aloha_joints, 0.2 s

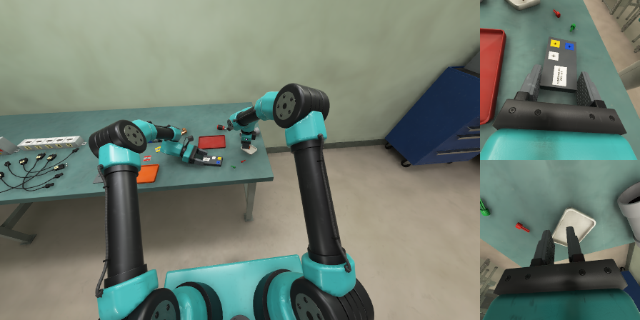R joints -13 54 86 -25 47 -46, 715 -118 60, 1 4 -100, 97 -23 0, 24. L joints 6 62 71 46 76 51, 669 128 26, -21 -90 -37, -97 22 0, 59. Camera 48 -9 698, 65 -7 -75, -11 -99 0
[0.106, 1.082, 1.237, 0.800, 1.330, 0.882, 0.63, -0.225, 0.939, 1.495, -0.428, 0.813, -0.802, 0.25]

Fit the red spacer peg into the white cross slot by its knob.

[0.106, 1.082, 1.237, 0.800, 1.330, 0.882, 0.48, -0.266, 0.895, 1.629, -0.465, 0.761, -1.032, 0.25]
